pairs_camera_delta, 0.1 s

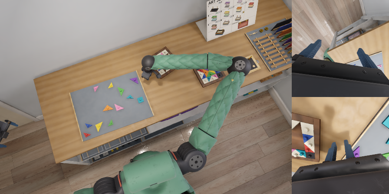R 19 -141 1489, 1 32 95, -47 84 -28, 24. L -745 210 1178, 1 32 95, 34 -89 30, 110. Camera 2222, -1 -32 -95

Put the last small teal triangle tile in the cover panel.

R: position x=-38 y=+37 z=-14 rotation rx=-0.2 ry=-0.2 rz=+0.0 | L: position x=+0 y=+0 z=+0 rotation rx=+0.1 ry=+0.0 rz=+0.0
